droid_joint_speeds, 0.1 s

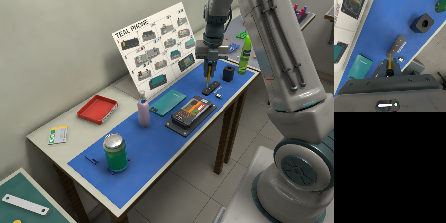R joints 14 34 -36 104 26 50 -5, 435 -327 827, 0 1 -100, -84 -54 -1, 14. Torso joints 404. Base. Camera 120 431 1359, 41 -62 -67, -84 -55 0

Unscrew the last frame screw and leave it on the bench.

[-0.01, -0.02, 0.00, 0.04, -0.01, -0.02, 0.00, 1.00, 0.000, 0.000, 0.000, 0.00]
